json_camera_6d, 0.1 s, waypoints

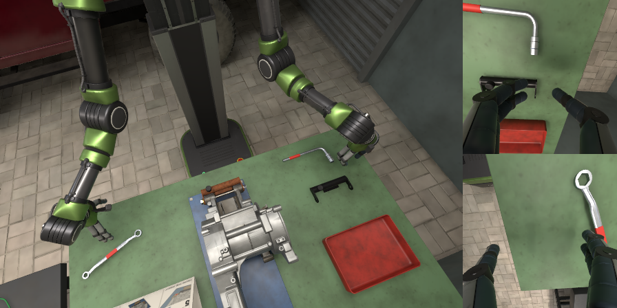R -478 248 850, 5 44 90, 33 84 -43, 126, tips 0 -75 146, 12 74 147, -12 74 147. L 451 16 843, 12 52 85, 94 -33 7, 38, tips 0 28 145, 12 -27 147, -12 -27 147. Base. Camera 1682, -5 -44 -90
{"right": {"position": [-0.478, 0.248, 0.850], "rotation": [0.943, -0.316, 0.101, 0.328, 0.842, -0.429], "gripper": 0.126, "thumb": [0.000, -0.075, 0.146], "index": [0.012, 0.074, 0.147], "middle": [-0.012, 0.074, 0.147]}, "left": {"position": [0.451, 0.016, 0.843], "rotation": [-0.315, -0.790, 0.525, 0.942, -0.328, 0.071], "gripper": 0.038, "thumb": [0.000, 0.028, 0.145], "index": [0.012, -0.027, 0.147], "middle": [-0.012, -0.027, 0.147]}, "base": [0.000, 0.000, 0.000]}

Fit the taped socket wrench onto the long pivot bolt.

{"right": {"position": [-0.479, 0.248, 0.850], "rotation": [0.943, -0.316, 0.102, 0.328, 0.841, -0.430], "gripper": 0.126, "thumb": [0.000, -0.075, 0.146], "index": [0.012, 0.074, 0.147], "middle": [-0.012, 0.074, 0.147]}, "left": {"position": [0.424, -0.001, 0.899], "rotation": [-0.323, -0.831, 0.453, 0.944, -0.317, 0.091], "gripper": 0.038, "thumb": [0.000, 0.028, 0.146], "index": [0.012, -0.027, 0.147], "middle": [-0.012, -0.027, 0.147]}, "base": [0.000, 0.000, -0.001]}
